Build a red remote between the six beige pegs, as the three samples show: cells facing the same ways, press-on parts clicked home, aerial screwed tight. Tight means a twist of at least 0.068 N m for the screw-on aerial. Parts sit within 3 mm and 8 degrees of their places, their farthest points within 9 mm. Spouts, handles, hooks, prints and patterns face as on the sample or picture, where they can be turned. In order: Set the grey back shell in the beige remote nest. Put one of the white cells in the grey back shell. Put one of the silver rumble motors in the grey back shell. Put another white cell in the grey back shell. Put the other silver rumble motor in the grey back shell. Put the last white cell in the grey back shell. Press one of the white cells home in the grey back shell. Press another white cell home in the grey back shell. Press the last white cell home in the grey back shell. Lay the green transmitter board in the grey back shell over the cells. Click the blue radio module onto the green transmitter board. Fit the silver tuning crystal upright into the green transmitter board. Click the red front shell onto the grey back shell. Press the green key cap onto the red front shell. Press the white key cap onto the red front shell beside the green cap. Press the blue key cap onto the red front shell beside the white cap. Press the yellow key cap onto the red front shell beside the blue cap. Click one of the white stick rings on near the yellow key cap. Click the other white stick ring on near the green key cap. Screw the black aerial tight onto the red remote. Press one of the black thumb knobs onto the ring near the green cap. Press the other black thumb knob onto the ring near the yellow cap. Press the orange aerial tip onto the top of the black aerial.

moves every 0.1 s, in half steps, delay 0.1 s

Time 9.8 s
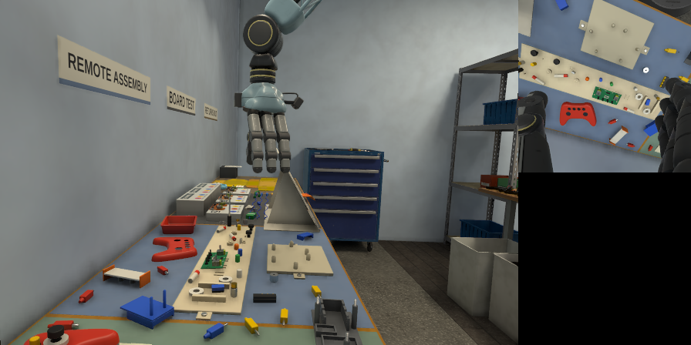C506 R501514450499600500525500403152t500408676i530590678m500590678r470590678e585367430

hold
Ri500503499r500503499
Ri500513494r500513494
Ri500520490r500520490
Ri500528482r500528482
Ri500522485r500522485
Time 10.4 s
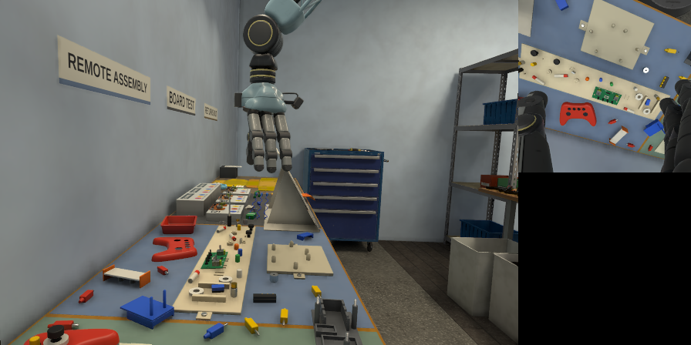C506 R501514450499600500525500403152t500408676i530605671m500590678r470605671e585367430

Ri500515489r500515489
Ri500507494r500507494
hold
Ri500501499r500501499
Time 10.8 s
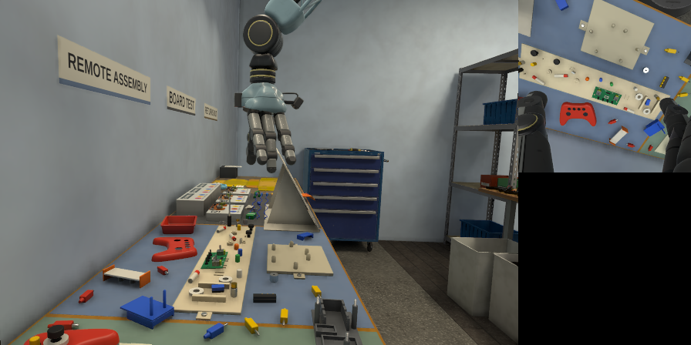C506 R501514450499600500525500403152t500407676i530623659m500590678r470623659e585367430

R500504487500506500500t500504500m500497500
R498512470500516500500t500507500m500493500
R497522447500532500500t500510500m500490500
R497528426500548500500t500511500m500490500
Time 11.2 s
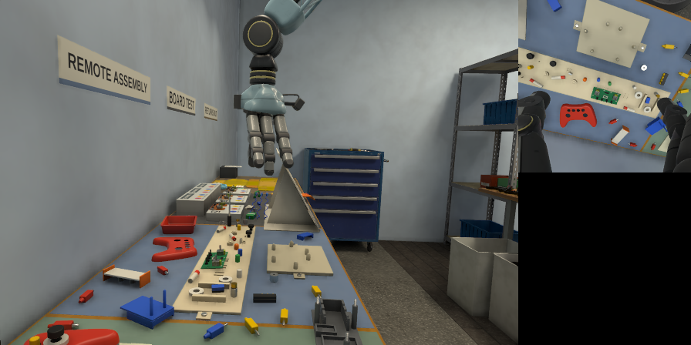C506 R501516446499600500518500402149t500412676i530622659m500585679r470622659e584367428

R498534414500564500500t500510499m500490499
R496534407500576500500t500508499m500490499
R496536407500582500500t500507499m500489499
R495534411500586500500t500506500m500489500
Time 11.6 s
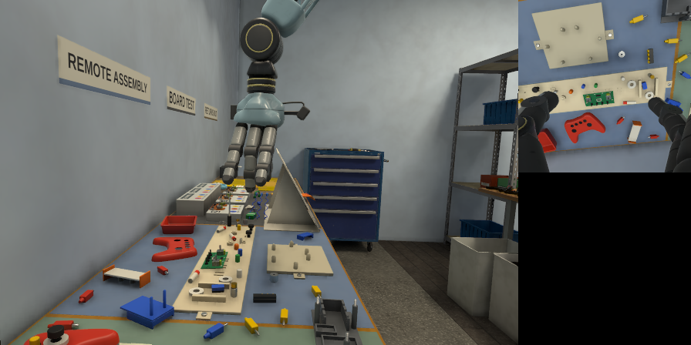C506 R500524426499600500463499407121t500425676i530623659m500570678r470623659e575367412

R498534416500588500500t500507500m500494500
R497532420500590500500t500507500m500495500
R497532420500590500500t500508500
R497530420500592500500t500501501i500501499m500491501r500501499
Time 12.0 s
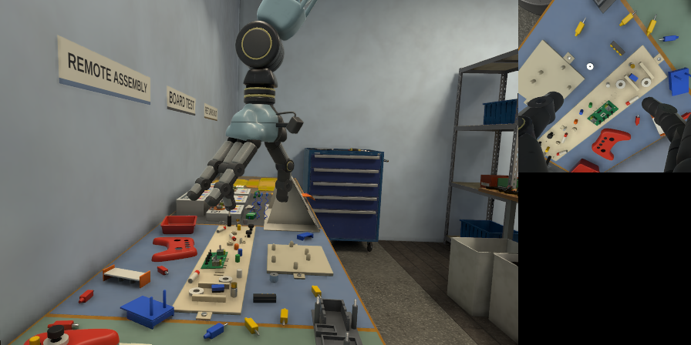C506 R500531409499600500415499448107t500432676i530623659m500563678r470623659e568369396

R497530420499594502500t500511501i500498501m500476499r500499501
R497530420501596502500t500499500i500502498m500501500r500502498
R497532420502596501500t500503499m500507500
R497532420500594500500t500503499i500505496m500510500
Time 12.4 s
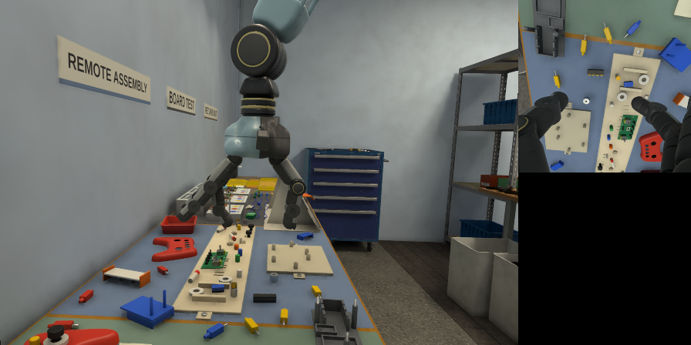C506 R499536395499600500400499505092t500436677i530619662m500552678r470622660e564371382

R497532420500594500500t500501500i500505496m500505500r500504497
R497534420502596501500i500504496m500502500
R496534415501596502500t500499500i500502498r500502498
R496534413501592502500i500502498r500501499
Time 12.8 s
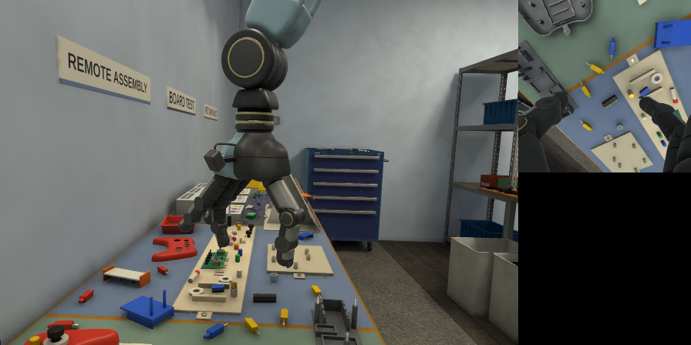C506 R498544376499600501432499574100t500436676i530622659m500561678r470625657e560379356

R496534413502590501500i500504497m500501500
R496536407502590501500
R493540402502586501500i500502498e510554382
R496538407501576502500
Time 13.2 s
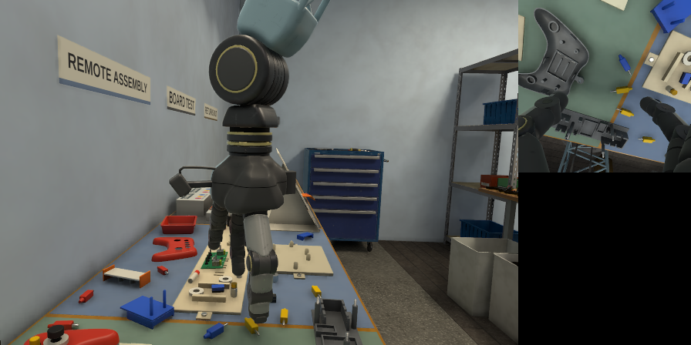C506 R497551359500600502483498598101t500436676i530625657m500561678r470625657e560386339

R495536417501562502500
R498530435500544500500
R498522451500528500500
R497512474500514500500
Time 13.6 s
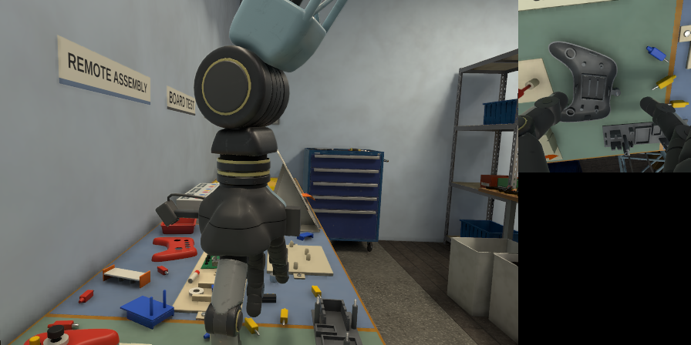C506 R496558343501600503525497597101t500436676i530625657m500561678r470625657e562397318

hold
hold
hold
hold
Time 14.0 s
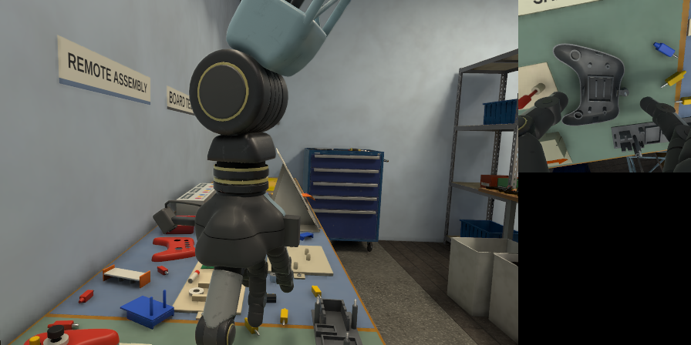C506 R496559342501600503527497596101t500436676i530625657m500561678r470625657e563398317

R502510501499500502500
R503522503
R503530503
R501530502
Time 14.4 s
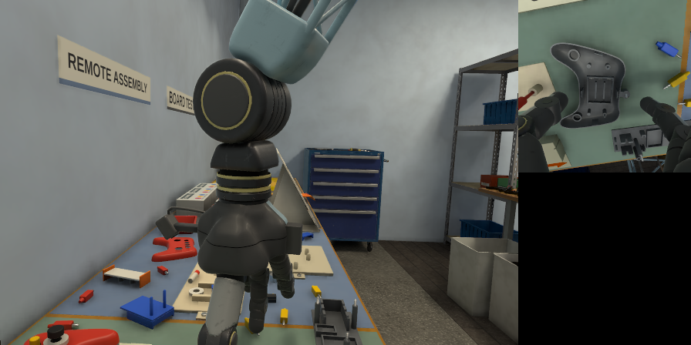C506 R497562342500600502527498596101t500436676i530625657m500561678r470625657e561400318

R502528501
R502526501
R499520502
R499512502
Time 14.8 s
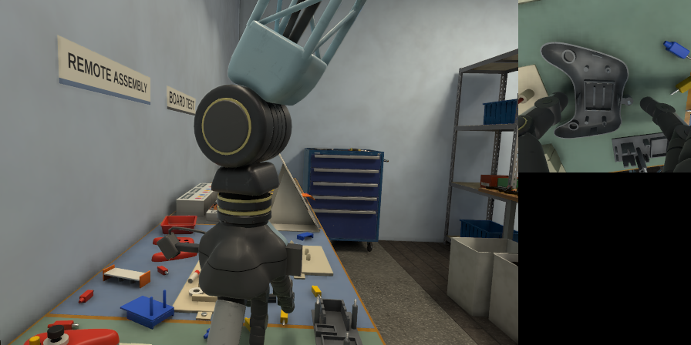C506 R497567342501600502527497596101t500436676i530625657m500561678r470625657e559403318

R500506500
hold
hold
hold
Rt500504500m500497500
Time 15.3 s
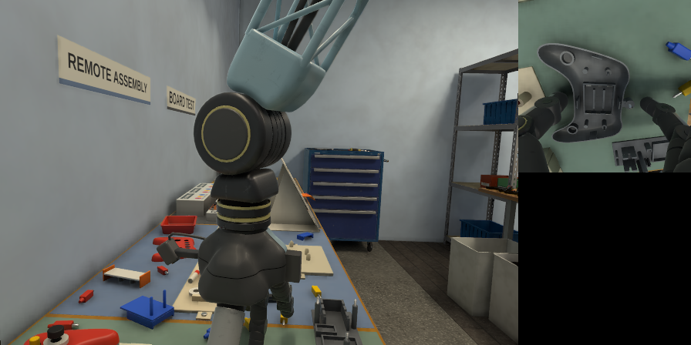C506 R497568342500600502527498596101t500436676i530625657m500561678r470625657e558404318

Rt500507500m500493500
Rt500510500m500490500
Rt500510500m500489500
Rm500489497
Rt500505500m500495500
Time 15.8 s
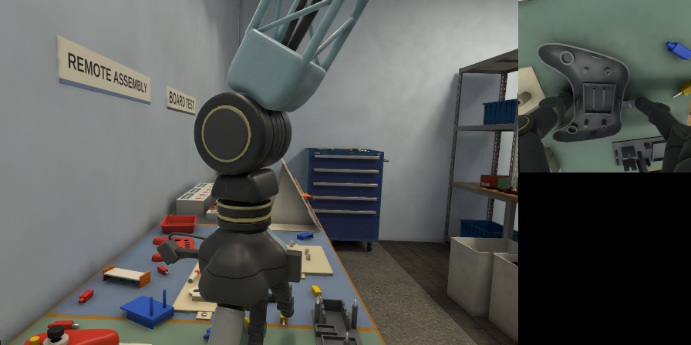C506 R497568342500600502527498596084t500445676i530625657m500552678r470625657e558404318

Rt500495500m500498500
Rt500498500i500496503m500494501r500496503
Rt500502500i500493506m500489500r500493506
Rt500505500i500493506m500490499r500493506
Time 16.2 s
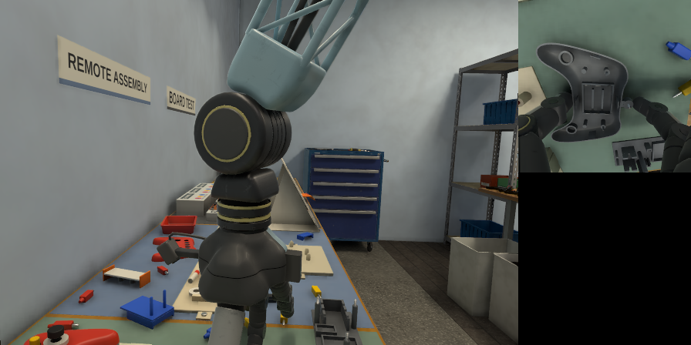C506 R497568342500600502527498596081t500443676i530623658m500548678r470623658e558404318

R500490500t500510500i500492506m500489499r500492506
R500472500t500510499i500492506r500492506
R501448504t500510499i500492506m500489498r500492506
R503428511i500492505r500492505
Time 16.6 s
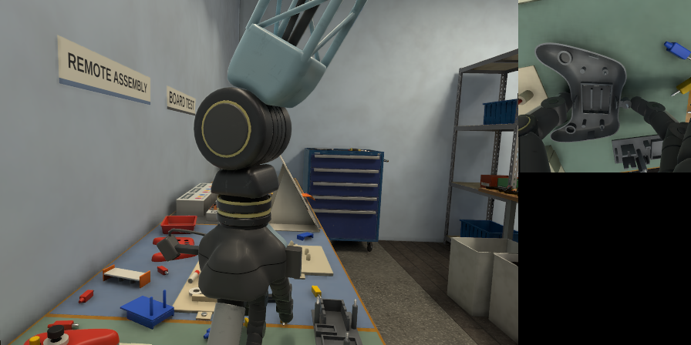C506 R497565342500600502527498596077t500445676i530614666m500546678r470613666e560400318

R507424533500494500500i500492505m500488498r500492505
R514432565500482500500i500492505r500492505
R518452595500470500500t500507500i500492505r500492505
R522476609501460498500i500492504r500492504
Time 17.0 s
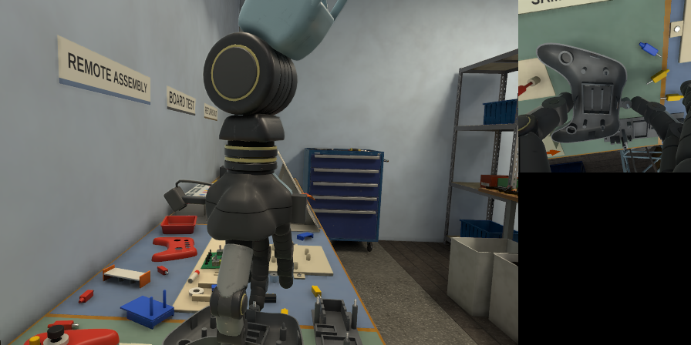C506 R499551351499600502519498598076t500446676i530604672m500547678r470604672e564388327

R525496612501452498500
R526506610501446498500e473478598
R524508609500442500500i500496501r500497501e476482603
R522508602500442500500
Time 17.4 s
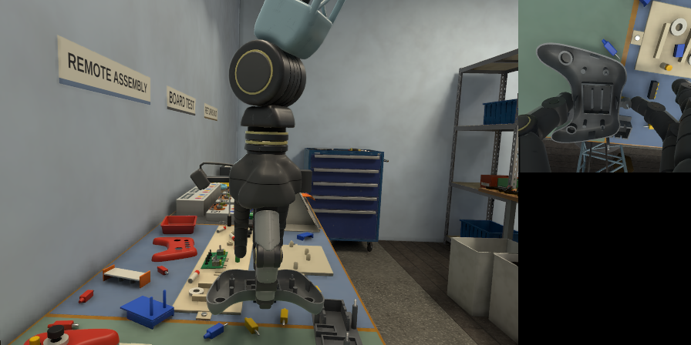C506 R503550371499600503489497599076t500446676i530597675m500546678r470597675e560383342

R522506600501442498500
R522506596501442498500
R520506596500442500500
R522506596498442499500
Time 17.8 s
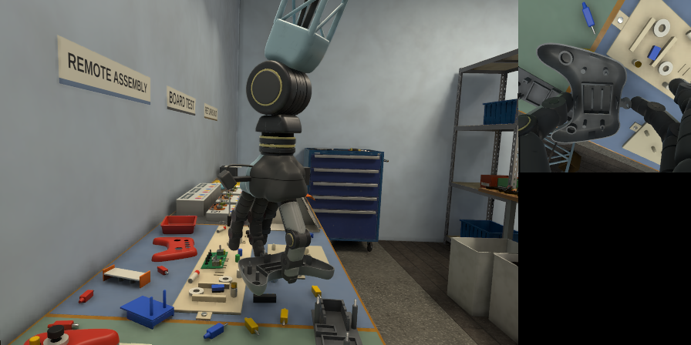C506 R508551394498600502445497583076t500446676i530594676m500546678r470595676e557380370

R523506599498442499500
R522508600500442500500
R522508600500442500500
R522508602500444500500
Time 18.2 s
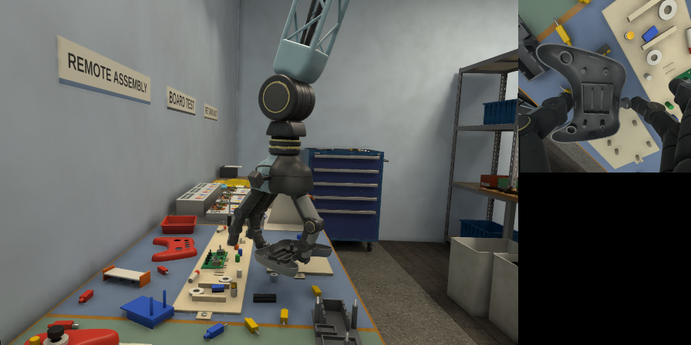C506 R513553415498600501415497553076t500446676i530594676m500546678r470595676e558379393

R522508609500446500500
R524510609500450500500
R524510601498460499500
R520512587500470500500
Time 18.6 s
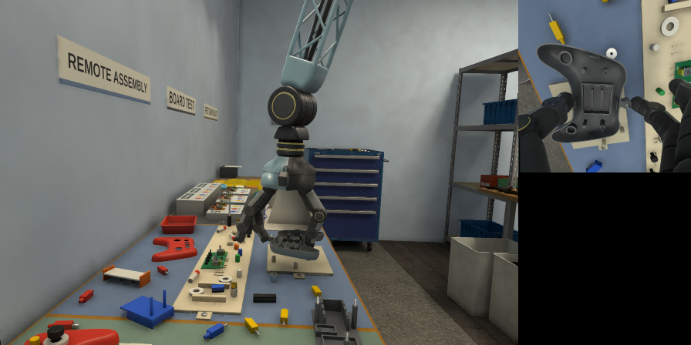C506 R517555437497600501402497518076t500446676i530594676m500546678r470595676e562381415

R513516562500480500500
R508516538500488500500
R503510518
hold
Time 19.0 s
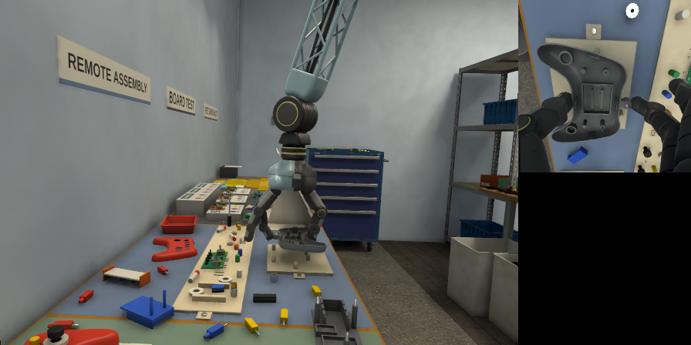C506 R520558448498600500400498505076t500446676i530594676m500546678r470595676e563384424

R501500498502500501500
hold
hold
R496500501
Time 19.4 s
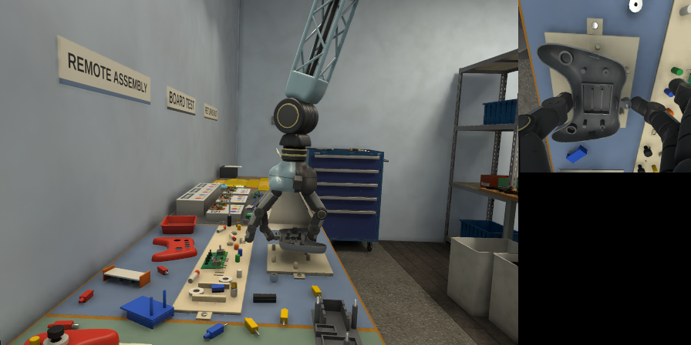C506 R520558448497600500400497505076t500446676i530594676m500546678r470595676e563384424

R494502500502498501500
R494508500502498499500
R496512499
R498516499
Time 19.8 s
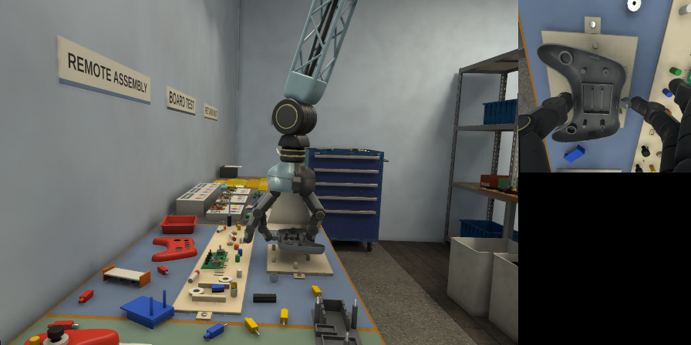C506 R519559449497600501400497504076t500446676i530594676m500546678r470595676e562385423

R500516500
R500516500
R500514500
R500512500
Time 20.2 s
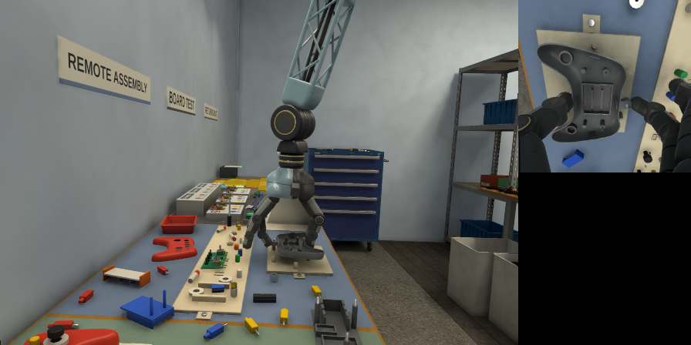C506 R519562449498600501400498504076t500446676i530594676m500546678r470595676e560387423

R500512500
R500510500
R500510500
R500508500
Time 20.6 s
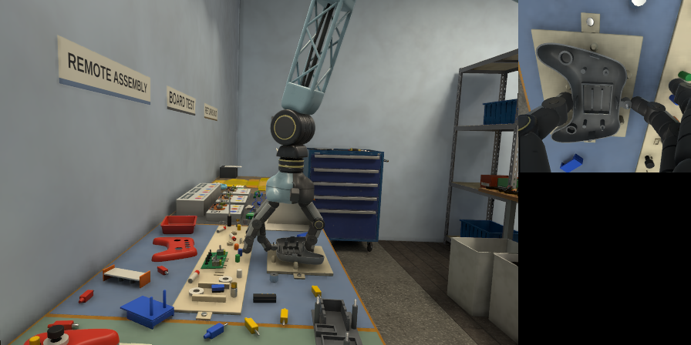C506 R518565449498600501400498504076t500446676i530594676m500546678r470595676e559390424

R500508500
R500506500
R502504501
hold
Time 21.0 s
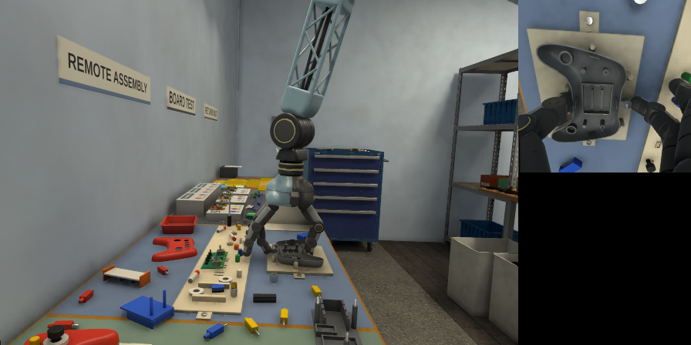C506 R518566449498600501400498504076t500446676i530594676m500546678r470595676e558391424

hold
hold
R500502500t500504500m500494500
Rt500501500m500500501
Rt500499500m500501500
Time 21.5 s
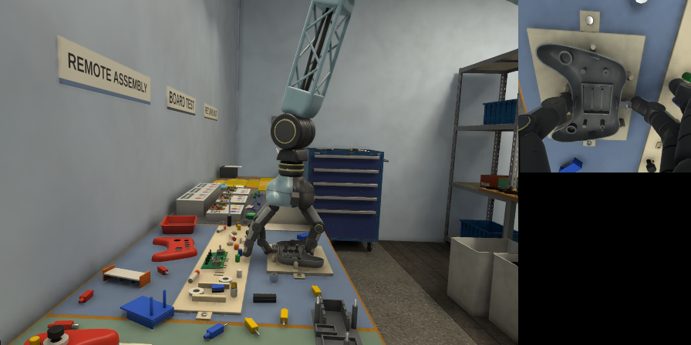C506 R519567449498600501400498504077t500446676i530594676m500547678r470595676e558391425

hold
Rm500500499
Ri500502499m500501500r500502499
Rt500496500i500506498m500506501r500505497
Rt500491499i500518491m500512500r500515492
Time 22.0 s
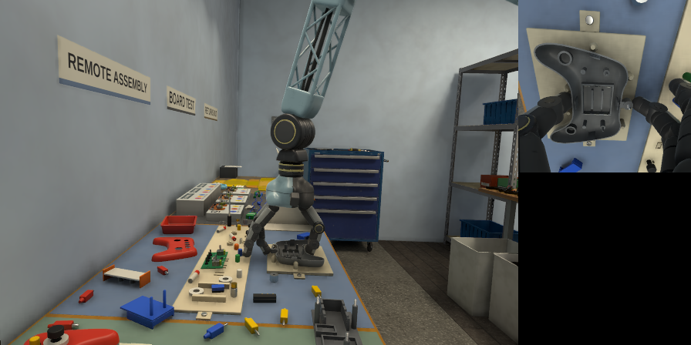C506 R519567449498600501400498504081t500445676i530595676m500549678r470596676e558391425

Rt500489499i500520489m500511500r500517490
Rt500492500i500518488m500506500r500520487
R500494500t500498500i500514489r500516489
R501484498t500502500i500510492r500511492
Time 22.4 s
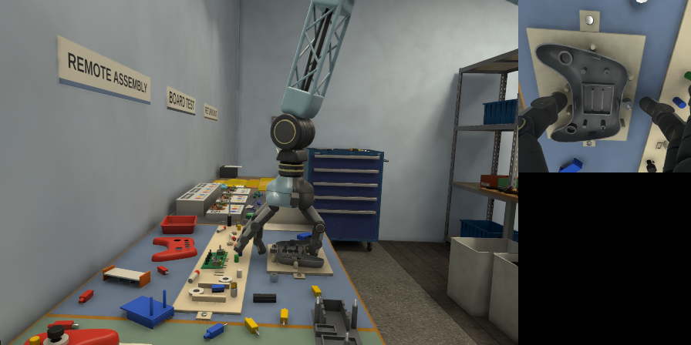C506 R519567449498600501400498504102t500434676i530618663m500560678r470619662e558391424

R498474501500498500500t500504500r500506495
R491466508500496500500i500503497
R482468518500488500500t500503501i500501499m500497500
R473476528500474500500t500506500m500494500
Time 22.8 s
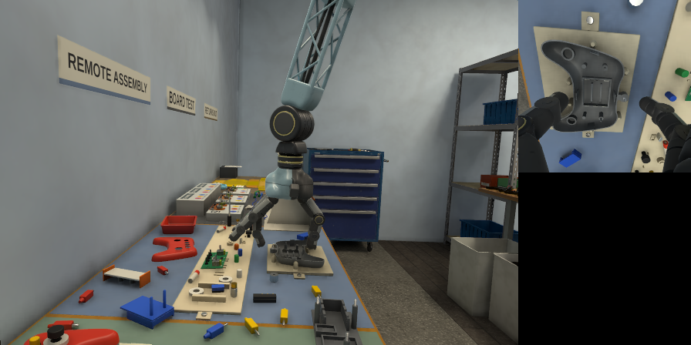C506 R517561450498600501400498500098t500438676i530624657m500560678r470621660e561387424

R465488533499458502500t500509500m500491500
R462496537499448502500t500510500m500489500
R464500537499444502500t500508500m500488495
R465500533498442499500t500506500m500488490
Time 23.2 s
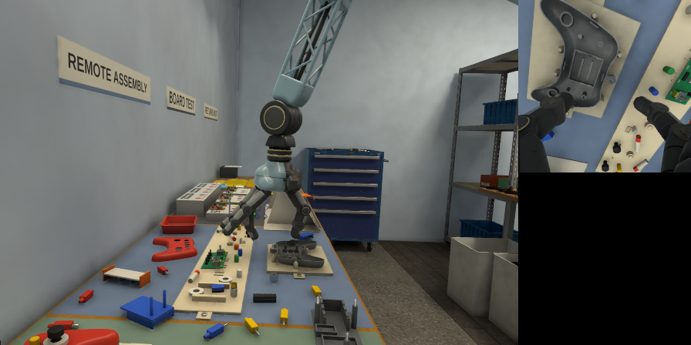C506 R510559457497600501404497471080t500446676i530625657m500550678r470621660e563388430

R466500532498440499500t500507496m500489486
R468500532499440502500t500509491m500490486
R471502529499442502500t500511486m500496492
R471502529498442501500t500511485m500497496
